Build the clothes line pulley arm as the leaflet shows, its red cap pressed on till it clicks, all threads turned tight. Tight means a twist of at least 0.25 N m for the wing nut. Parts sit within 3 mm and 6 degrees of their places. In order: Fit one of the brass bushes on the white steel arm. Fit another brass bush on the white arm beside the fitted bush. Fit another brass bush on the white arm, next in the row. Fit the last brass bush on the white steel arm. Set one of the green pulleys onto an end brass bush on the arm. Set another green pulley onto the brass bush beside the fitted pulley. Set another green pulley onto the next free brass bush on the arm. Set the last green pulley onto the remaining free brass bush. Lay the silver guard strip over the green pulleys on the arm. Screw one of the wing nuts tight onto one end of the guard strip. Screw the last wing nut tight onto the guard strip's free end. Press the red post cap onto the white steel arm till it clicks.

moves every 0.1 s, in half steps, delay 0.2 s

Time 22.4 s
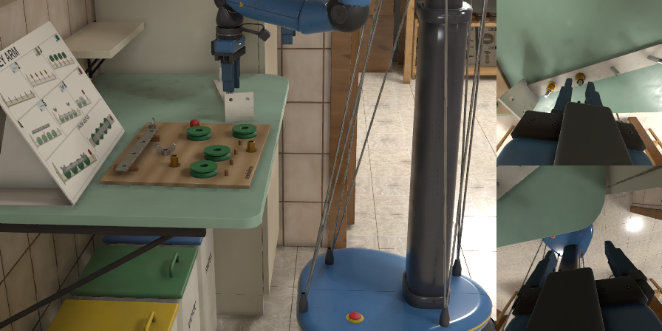C521 R527619793500600500514500599094e605578801 L488633736499600500533500594028e557582695

L519496366500482498500
L519500364498478500503
L519502366498476500500
L519502366498476500500
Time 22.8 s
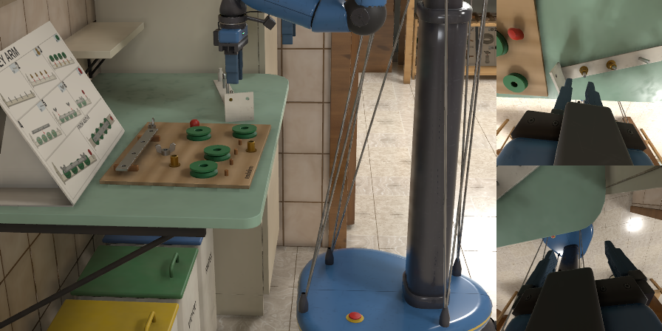C521 R527619793500600500514500599094e605578801 L491627711500600501521499598028e568582690

L519500366498476500500
L519500366498476500500
L519502364498476500500
L517506366498478500500
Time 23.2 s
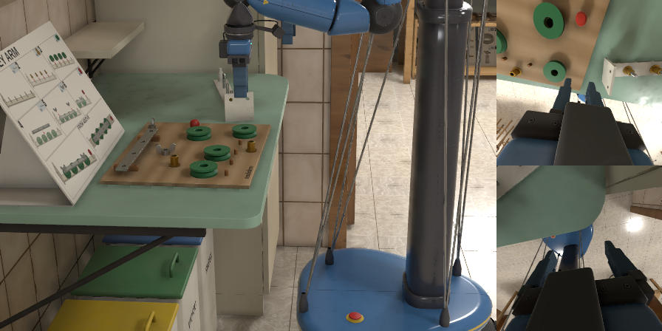C521 R527619793500600500514500599094e605578801 L495627682500600501503499600031e573582692

L517520376498482498500
L515536392498486498500
L508546432496492500500
L504548472
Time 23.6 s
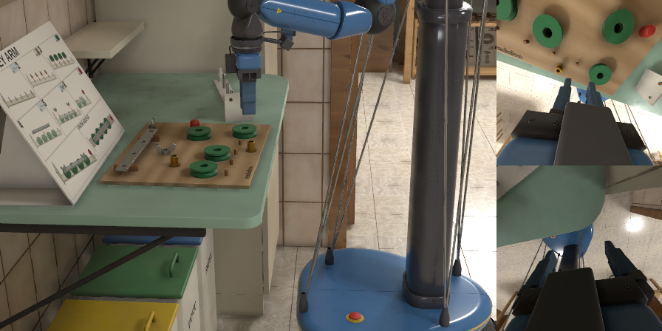C521 R527619793500600500514500599094e605578801 L499630654500600501488499599031e567582692

L502530492498498500500
hold
L500500500
hold
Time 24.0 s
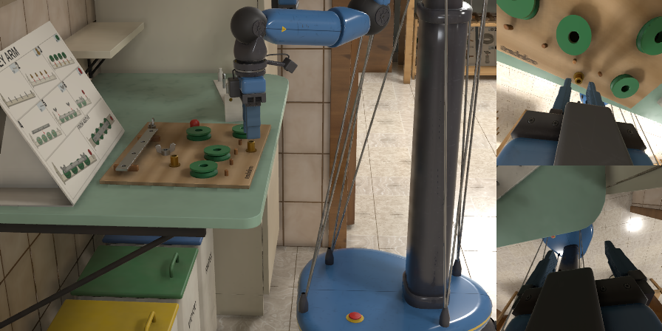C521 R527619793500600500514500599094e605578801 L499638648500600500485500599031e566582691

hold
L498514498
L496530498
L496534498
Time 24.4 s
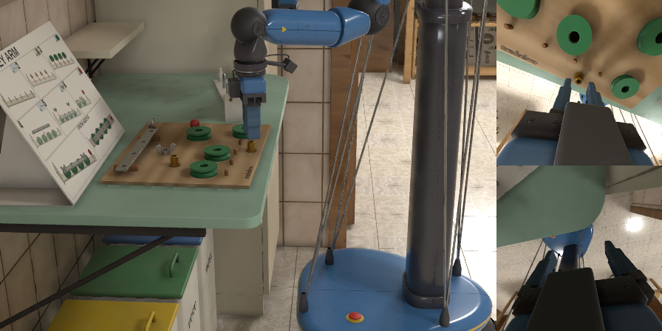C521 R527619793500600500514500599094e605578801 L499638648500600500485500599031e566582691

L498530498
L500516500
L500504500
hold
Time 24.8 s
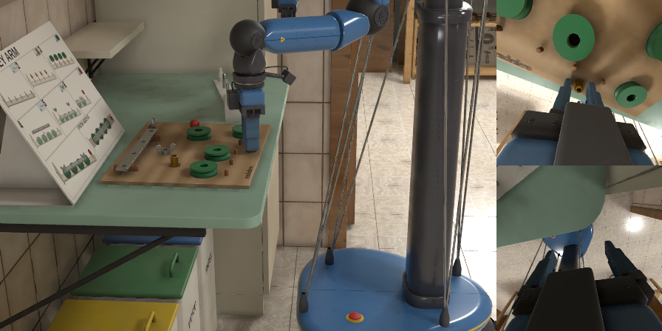C521 R527619793500600500514500599094e605578801 L499645647500600500485500599031e565582691

L500500500500500500478
hold
hold
hold
L500498500
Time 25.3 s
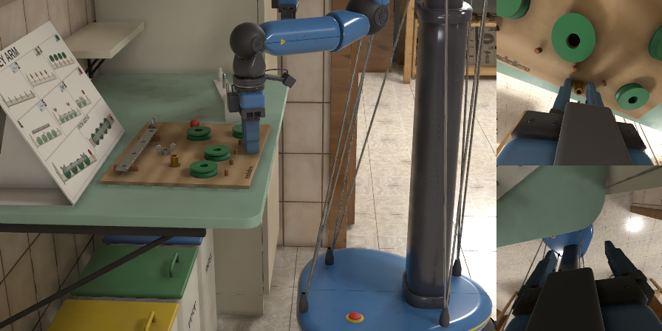C521 R527619793500600500514500599094e605578801 L499645647500600500485500599015e565582691

hold
hold
L500500500500500500494
L500500500500500500504
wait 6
L500474500
L500444504
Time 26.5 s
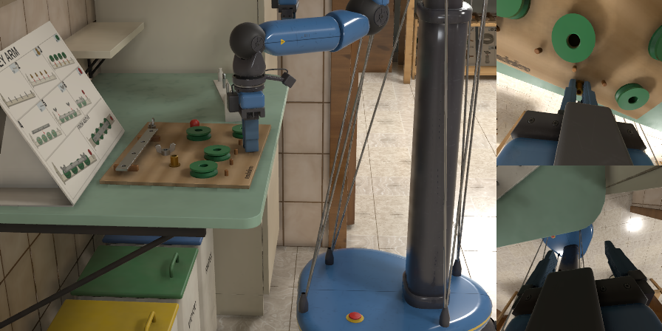C521 R527619793500600500514500599094e605578801 L499645647500600500485500599015e565582691

L498420524
L494410550
L490440588
L485478620
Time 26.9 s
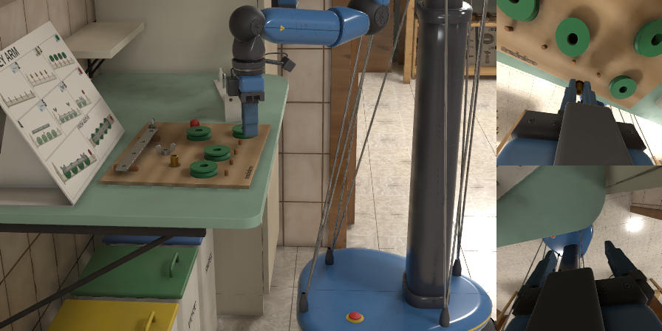C521 R527619793500600500514500599094e605578801 L498632651500600500485500599015e567582692

L481496634
L481500638
L483502638
L483502638
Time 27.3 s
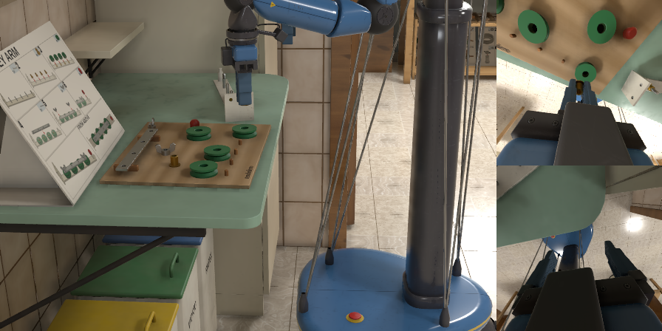C521 R527619793500600500514500599094e605578801 L494626681500600499485501599015e572582692

L481502636
L481502636
L481500638
L481500638
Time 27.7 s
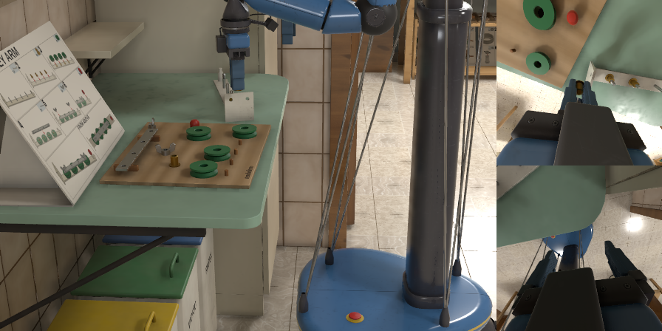C521 R527619793500600500514500599094e605578801 L491626707500600499485501599015e566582690

L481500638
L481504638
L483518628
L485532612
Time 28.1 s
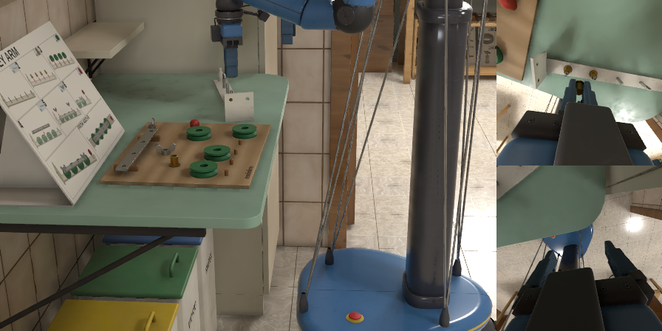C521 R527619793500600500514500599094e605578801 L486627741500600499485501599015e553581699

L492544570
L498548530
L500532508
hold
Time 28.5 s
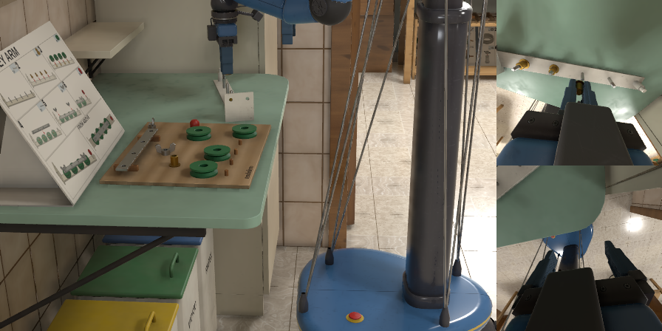C521 R527619793500600500514500599094e605578801 L484634757500600499485501599015e546579706

hold
hold
L500500500
hold
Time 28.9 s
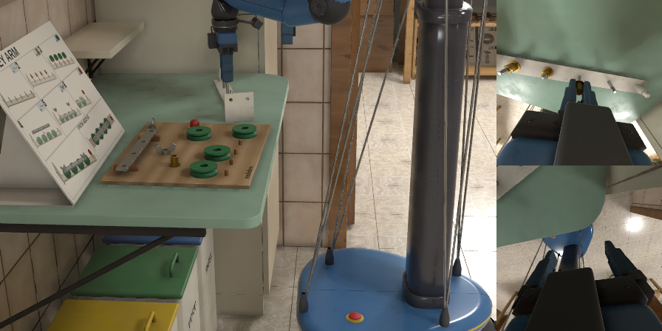C521 R527619793500600500514500599094e605578801 L484637757500600500485500599015e546579706

hold
hold
L500508500
L500518502
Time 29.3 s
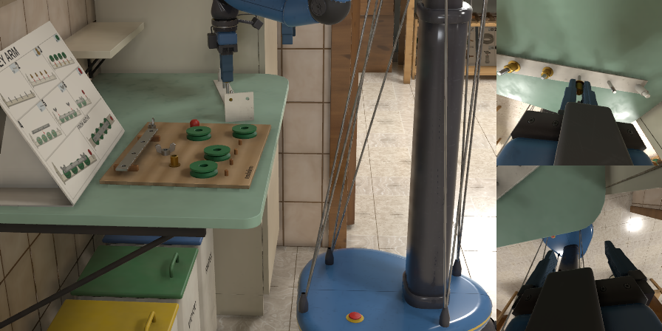C521 R527619793500600500514500599094e605578801 L484637757500600500485500599015e546579706

L500520502
L502520500
L500520500
L500522500
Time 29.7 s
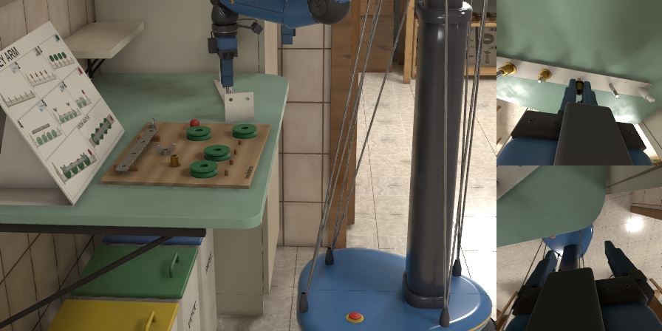C521 R527619793500600500514500599094e605578801 L484641757500600500485500599015e546579706

L500520500
L502518500
L500510500
hold
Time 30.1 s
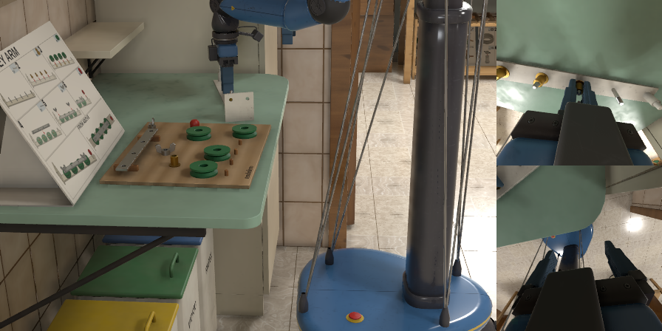C521 R527619793500600500514500599094e605578801 L484646757500600500485500599015e546579707

hold
hold
L500500500500500500513
hold
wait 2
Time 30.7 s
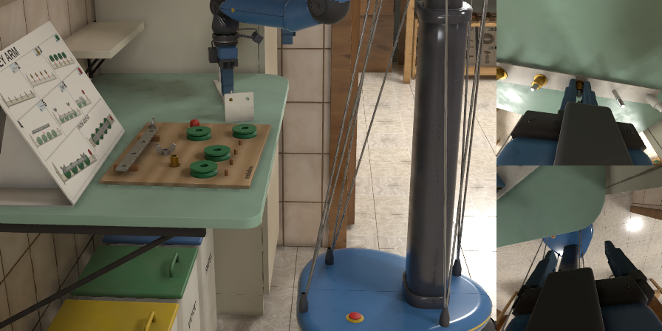C521 R527619793500600500514500599094e605578801 L484646757500600500485500599023e546579707

hold
hold
L502476500
L500448498
L496424484
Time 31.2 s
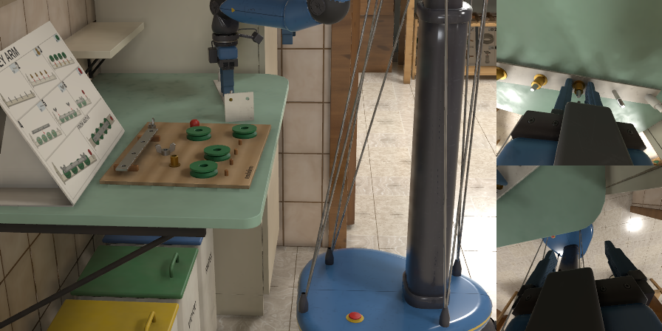C521 R527619793500600500514500599094e605578801 L484644757500600500485500599028e546579707

L492412462
L486438422
L481474388
L477494374
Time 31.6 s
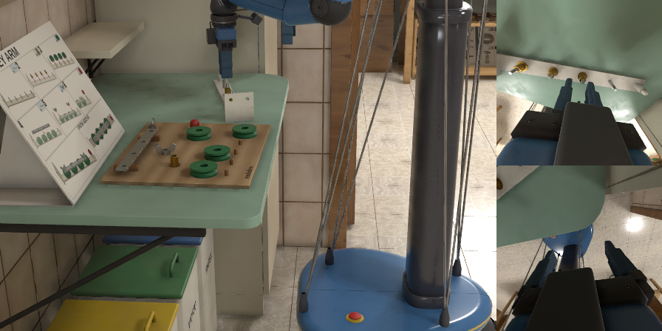C521 R527619793500600500514500599094e605578801 L483629751500600501485499599028e548580703

L475500370
L475502370
L475502372498500500503
L477502372
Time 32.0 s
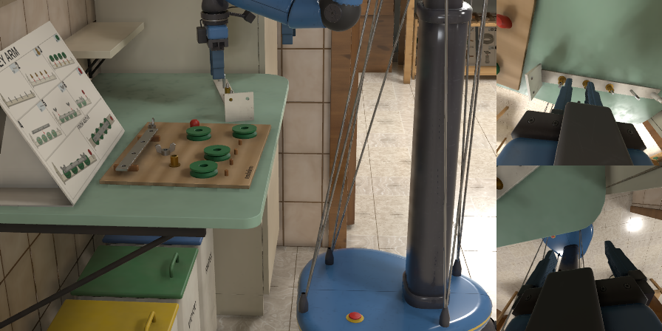C521 R527619793500600500514500599094e605578801 L478627724500600501485499599028e552581695

L477500372
L475500370
L475502370
L475502370
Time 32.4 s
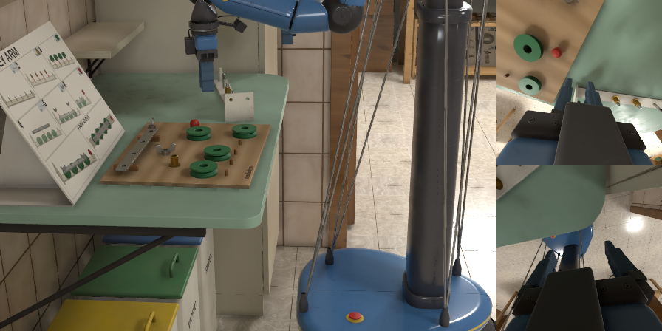C521 R527619793500600500514500599094e605578801 L472627696500600501485499599031e550581691

L475500370
L475500370
L475500370
L475502370
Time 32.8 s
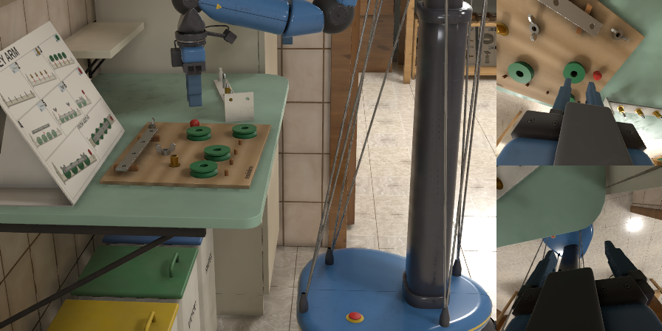C521 R527619793500600500514500599094e605578801 L467627667500600501485499599031e542579684

L477504372
L479520384
L483538402
L490546438
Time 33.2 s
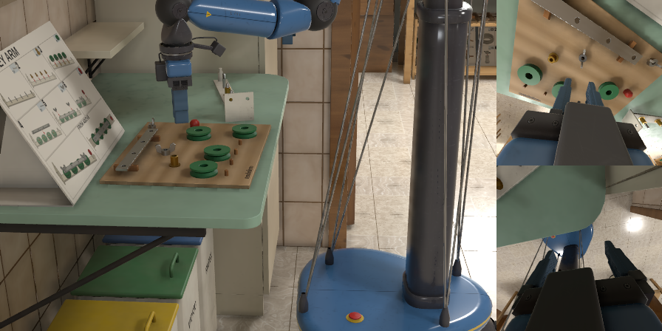C521 R527619793500600500514500599094e605578801 L461628640500600501485499599031e531574673

L496544474
L500528494
hold
hold
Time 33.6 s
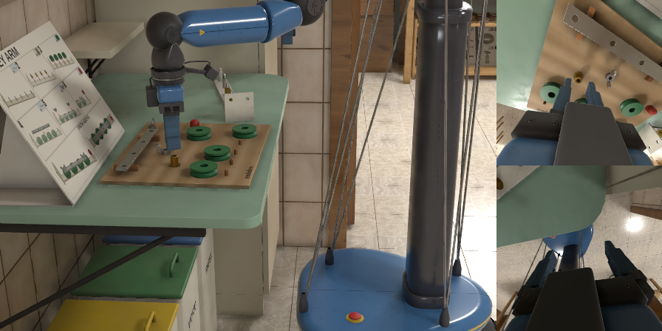C521 R527619793500600500514500599094e605578801 L459638629501600501485500599031e528571669

hold
hold
L500516498
L500530500
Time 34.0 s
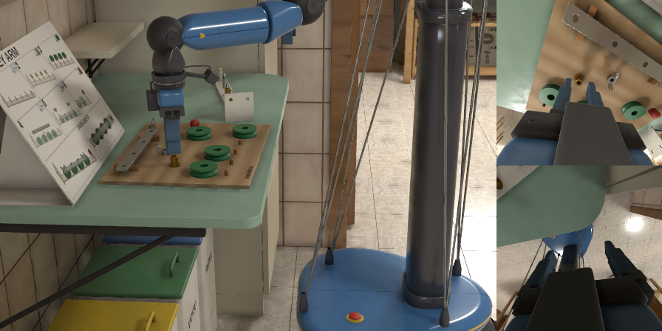C521 R527619793500600500514500599094e605578801 L459638629500600500485500599031e528571669

L500532500
L500528500
L502518500
hold
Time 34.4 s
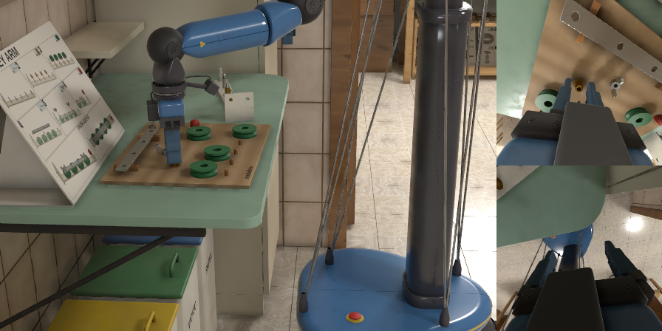C521 R527619793500600500514500599094e605578801 L459644628500600500485500599031e527571668

hold
L500498500500500500479
hold
L500500500
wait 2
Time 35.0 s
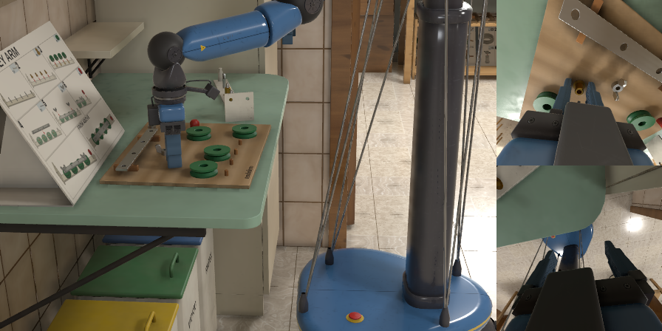C521 R527619793500600500514500599094e605578801 L459645628500600500485500599031e527571668

hold
hold
L500500500500500500494
L500500500500500500504
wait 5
L500476500
L500448504
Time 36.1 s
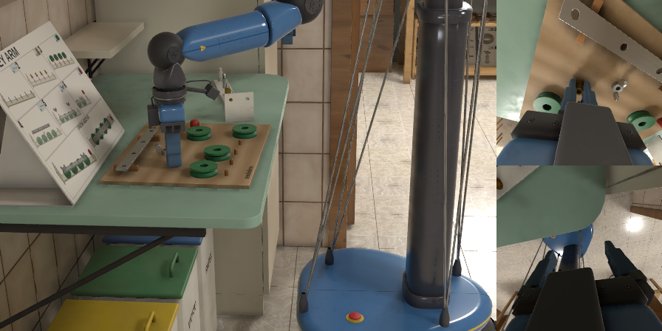C521 R527619793500600500514500599094e605578801 L459645628500600500485500599015e527570668

L502422518
L508410540
L514436578
L517474612
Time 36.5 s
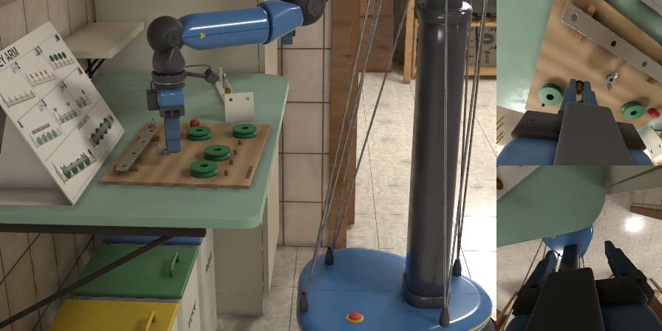C521 R527619793500600500514500599094e605578801 L459632631500600500485500599015e530573671

L519494628
L519498630
L519502630
L519502628
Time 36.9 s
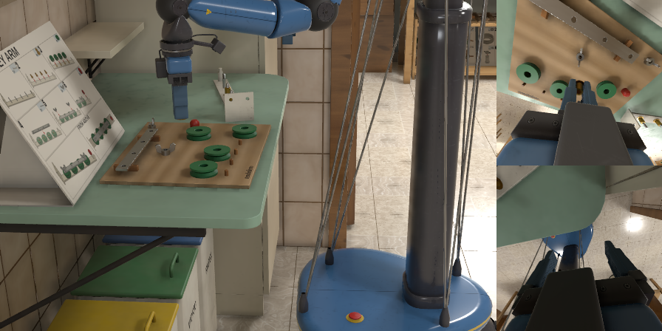C521 R527619793500600500514500599094e605578801 L463626655500600499485501599015e539578683

L519502628
L519500630
L519500630
L519500630
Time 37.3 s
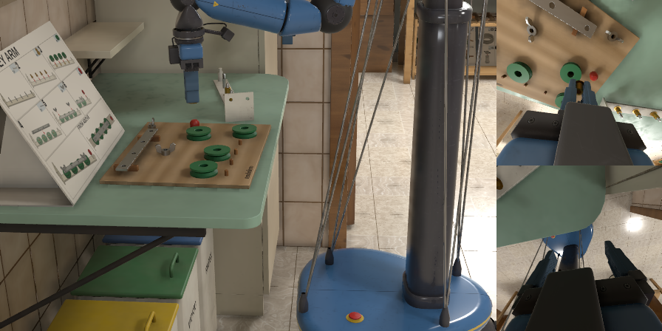C521 R527619793500600500514500599094e605578801 L468626687500600499485501599015e547580690

L519502630
L519502630
L519500630
L519500630
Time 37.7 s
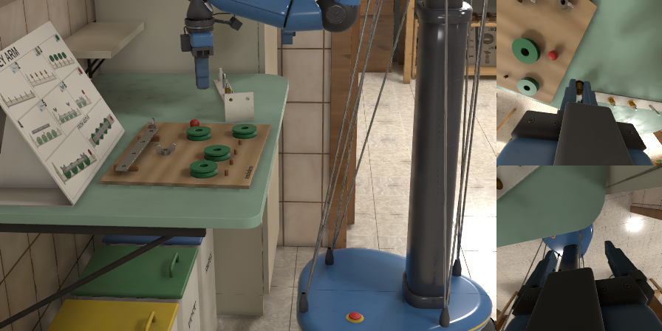C521 R527619793500600500514500599094e605578801 L473626716500600499485501599015e549581695

L519500630
L517500632
L517500630
L519502628
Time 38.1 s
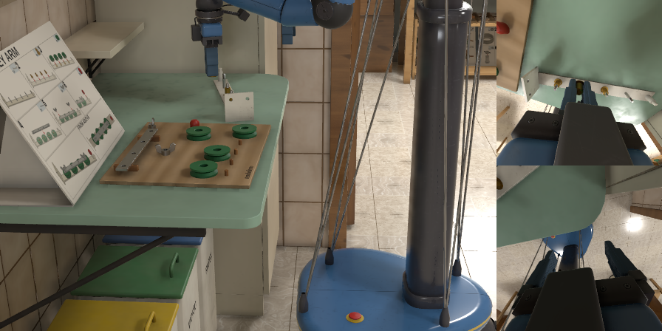C521 R527619793500600500514500599094e605578801 L477626741500600499485501599015e544579703

L519512624
L515522610
L510534572
L506540532
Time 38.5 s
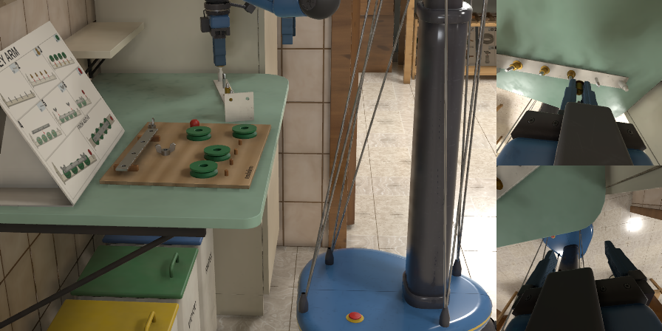C521 R527619793500600500514500599094e605578801 L481629770500600499485501599015e539575716

L502526510
hold
hold
L500500500
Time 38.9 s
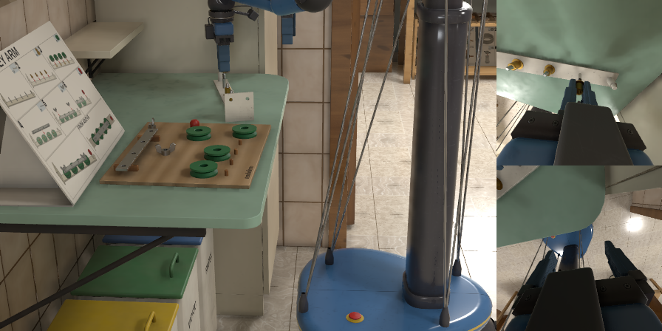C521 R527619793500600500514500599094e605578801 L482635775500600500485500599015e538574718

hold
hold
hold
hold
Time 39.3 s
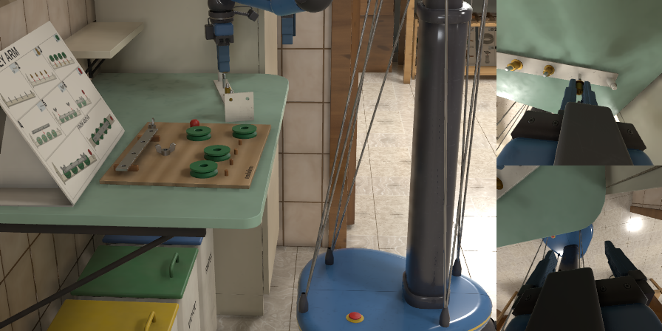C521 R527619793500600500514500599094e605578801 L482635775500600500485500599015e538574718

L500508500
L500516502
L500520502
L500522500
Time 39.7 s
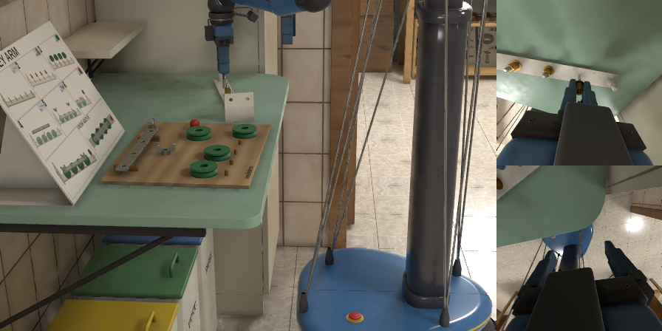C521 R527619793500600500514500599094e605578801 L482636775500600500485500599015e538574718

L500520500
L500518500
L500520500
L500520500
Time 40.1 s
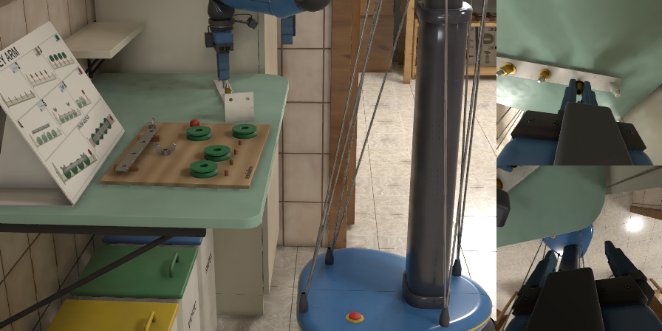C521 R527619793500600500514500599094e605578801 L482641775500600500485500599015e537573719

L500520500
L500518500
L500510500
hold
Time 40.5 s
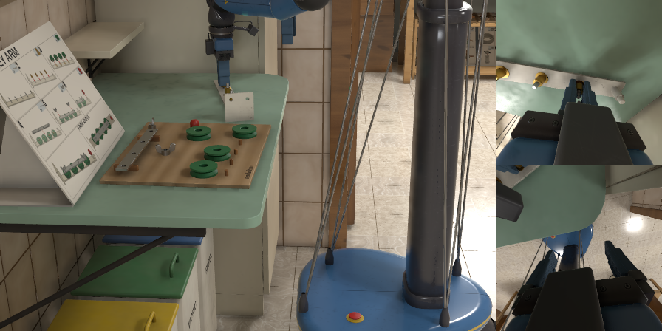C521 R527619793500600500514500599094e605578801 L481646775500600500485500599015e537573719

hold
L500500500500500500513
hold
hold
hold
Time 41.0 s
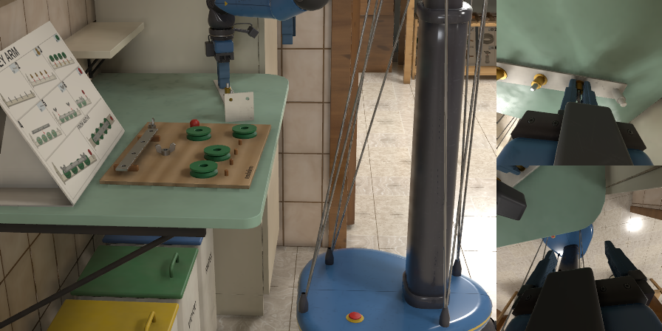C521 R527619793500600500514500599094e605578801 L481646775500600500485500599021e537573719

hold
hold
L502476500
L502448496
L502424482
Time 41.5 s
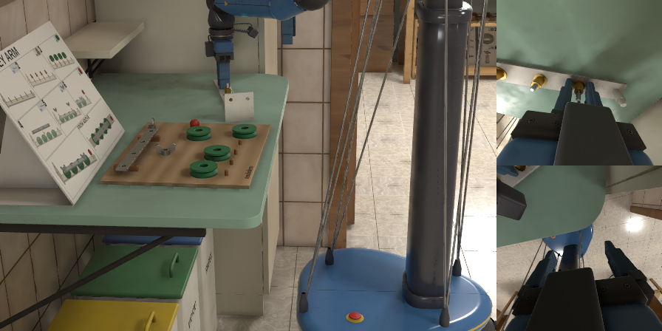C521 R527619793500600500514500599094e605578801 L481644775500600500485500599028e537573719

L506412462
L510438424
L515474386500500500511
L519494370
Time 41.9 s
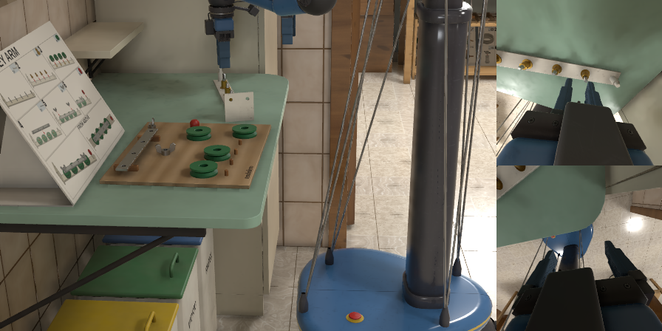C521 R527619793500600500514500599094e605578801 L483628766500600500485500599028e542577712

L519500370498500500522
L519502370
L519502370498500500533
L519500370
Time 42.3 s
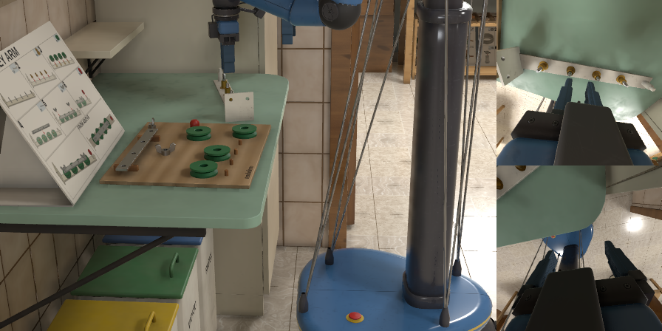C521 R527619793500600500514500599094e605578801 L486627737500600501485499599042e554581697

L519500370498500500516
L519502370
L519502370
L517502370
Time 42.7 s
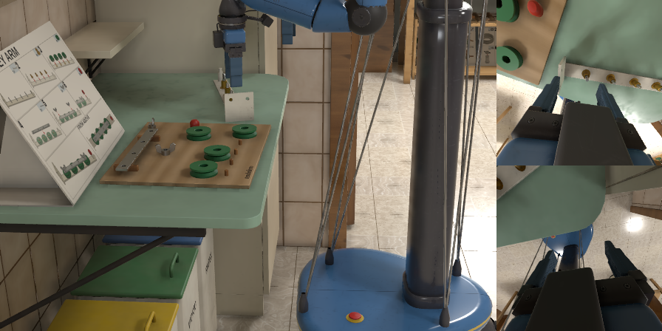C521 R527619793500600500514500599094e605578801 L490627709500600501485499599072e567582690

L517506372
L517522382
L515538400
L508546438
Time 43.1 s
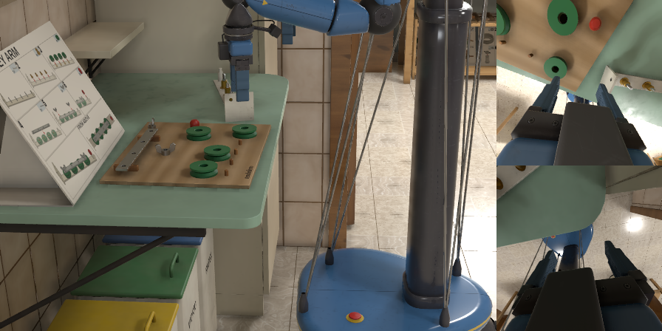C521 R527619793500600500514500599094e605578801 L494629682499600501485499599072e573582692

L504546474
L502530494
hold
hold
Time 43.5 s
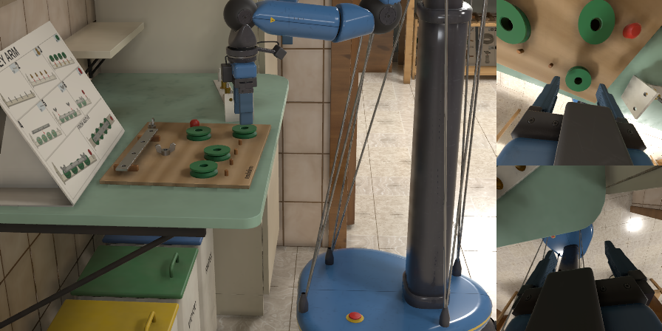C521 R527619793500600500514500599094e605578801 L495638674500600500485500599072e573582693

hold
L500500498
hold
hold
hold
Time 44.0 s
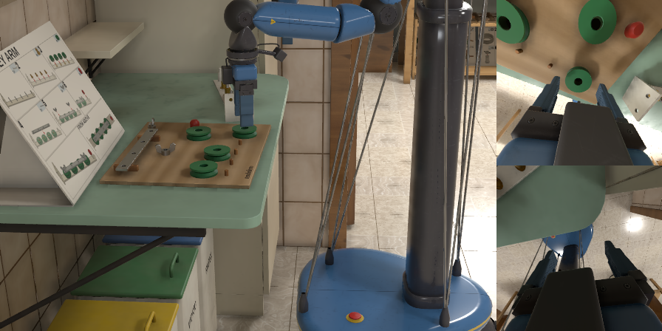C521 R527619793500600500514500599094e605578801 L495638673500600500485500599072e573582693

L500516500
L502530498
L502534498
L500532500
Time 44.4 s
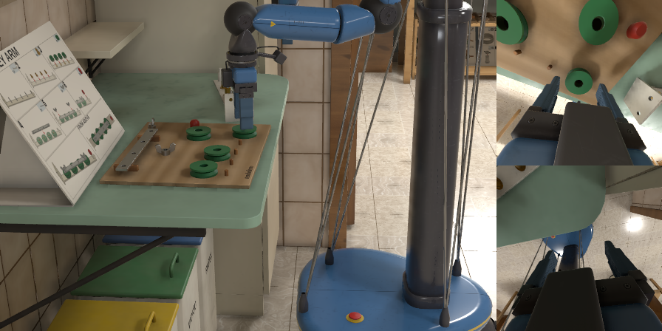C521 R527619793500600500514500599094e605578801 L495642673500600500485500599072e573582693

L500518500
L500504500
hold
L500500500500500500477
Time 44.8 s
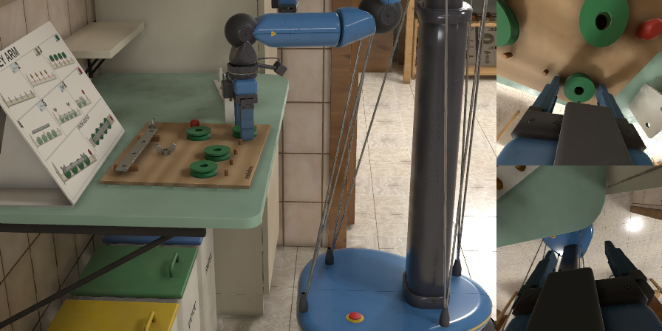C521 R527619793500600500514500599094e605578801 L495646673500600500485500599072e573582693

hold
hold
hold
hold
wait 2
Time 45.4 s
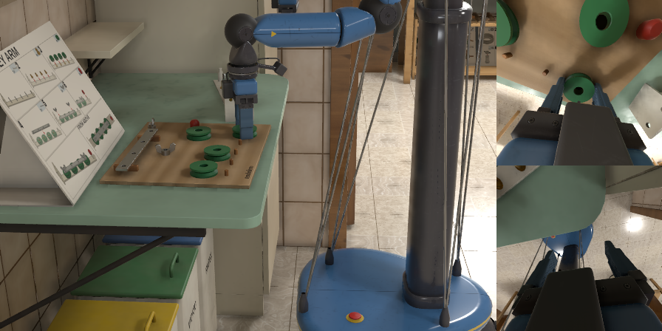C521 R527619793500600500514500599094e605578801 L495645673500600500485500599054e573582693

L500498500500500500494
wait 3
L500476500
L500450504
L500424516
L496410536
L490436574
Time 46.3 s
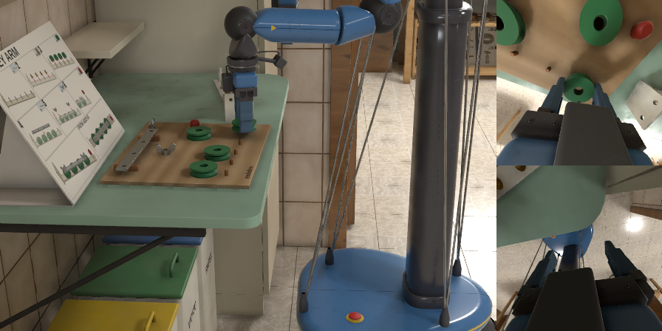C521 R527619793500600500514500599094e605578801 L495638674499600500485500599054e573582693

L483472608
L481492624
L481498630
L483500630
